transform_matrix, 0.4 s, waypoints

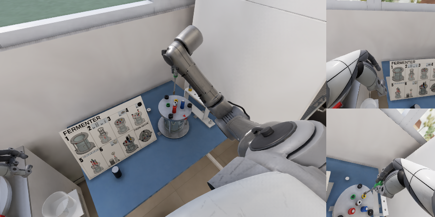R 619 -451 1171, 1 0 -100, 89 -45 1, 10, tips 16 37 134, 25 60 135, 7 67 136, -11 47 60. L 538 203 1123, 12 -56 -82, -98 -21 0, 18, tips 16 -27 122, 18 -75 123, 7 -47 80, -11 -43 71. Base. Head -34 48. Camera 121 -44 1618, 55 -37 -75, -56 -83 0
right matrix: 0.454 0.891 0.009 0.619 0.891 -0.454 -0.005 -0.451 0.000 0.010 -1.000 1.171; gripper: 0.010; thumb: 0.016 0.037 0.134; index: 0.025 0.060 0.135; middle: 0.007 0.067 0.136; ring: -0.011 0.047 0.060
left matrix: 0.167 -0.979 0.119 0.538 -0.805 -0.205 -0.556 0.203 0.569 -0.003 -0.822 1.123; gripper: 0.018; thumb: 0.016 -0.027 0.122; index: 0.018 -0.075 0.123; middle: 0.007 -0.047 0.080; ring: -0.011 -0.043 0.071
base: 0.000 0.000 0.000
head: -0.592 0.838

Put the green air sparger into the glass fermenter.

right matrix: 0.358 0.934 0.001 0.614 0.934 -0.358 0.003 -0.412 0.003 0.000 -1.000 1.130; gripper: 0.000; thumb: 0.016 0.064 0.123; index: 0.022 0.048 0.130; middle: 0.006 0.050 0.128
left matrix: 0.167 -0.979 0.120 0.538 -0.805 -0.205 -0.557 0.203 0.570 -0.004 -0.822 1.123; gripper: 0.017; ring: -0.011 -0.044 0.071
head: -0.591 0.838
